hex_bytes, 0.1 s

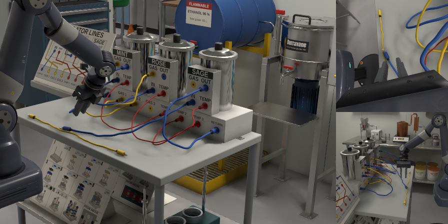R -297 623 1835, -43 85 31, 58 0 82, 25. Base. Camera 703, 1 32 95, 100 -2 0

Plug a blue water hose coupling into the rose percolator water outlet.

8397C789A85E7FE769C4E800800800
